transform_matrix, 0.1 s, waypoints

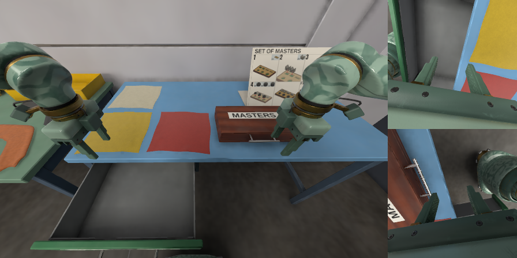R 442 -259 942, -1 0 -100, -100 1 1, 57. L 430 275 944, -1 -1 -100, 100 -5 -1, 56. Base. Head 0 46. Camera 203 -1 1247, 70 0 -72, 0 -100 0
right matrix: -0.008 -1.000 -0.007 0.442 -1.000 0.008 0.001 -0.259 -0.001 0.007 -1.000 0.942; gripper: 0.057
left matrix: 0.051 0.999 -0.008 0.430 0.999 -0.051 -0.009 0.275 -0.009 -0.008 -1.000 0.944; gripper: 0.056
base: 0.000 0.000 0.000
head: 0.000 0.801

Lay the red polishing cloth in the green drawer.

right matrix: -0.008 -1.000 -0.007 0.441 -1.000 0.008 0.000 -0.259 0.000 0.007 -1.000 0.943
left matrix: 0.051 0.999 -0.008 0.430 0.999 -0.051 -0.009 0.275 -0.009 -0.007 -1.000 0.944
base: 0.000 0.049 0.000
head: -0.002 0.801
